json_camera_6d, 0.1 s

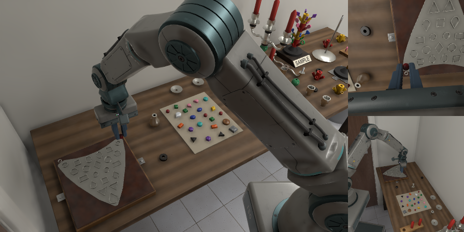R -165 54 837, -2 70 71, -87 34 -36, 13. Base. Camera 746, 2 -70 -71
{"arm": {"position": [-0.165, 0.054, 0.837], "rotation": [0.499, 0.623, -0.602, -0.867, 0.342, -0.363], "gripper": 0.013}, "base": [0.000, 0.000, 0.000]}

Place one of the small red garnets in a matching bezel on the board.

{"arm": {"position": [-0.214, 0.069, 0.828], "rotation": [0.499, 0.625, -0.601, -0.866, 0.340, -0.366], "gripper": 0.000}, "base": [0.000, 0.000, 0.000]}
